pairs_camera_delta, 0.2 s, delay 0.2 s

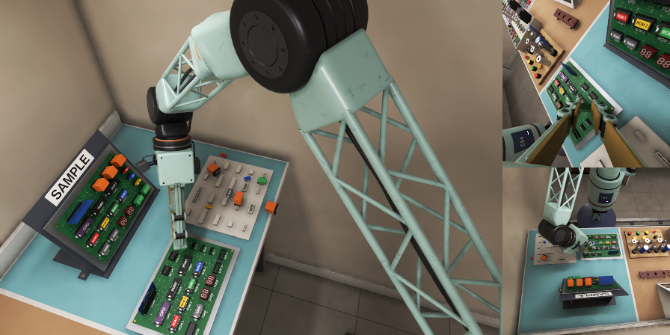R -185 178 927, 0 95 31, -31 -30 90, 26. Camera 907, -1 -64 -77

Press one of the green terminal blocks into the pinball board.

position x=+50 y=+6 z=-5 rotation rx=+15.9 ry=+28.7 rz=-6.0 grip=-9
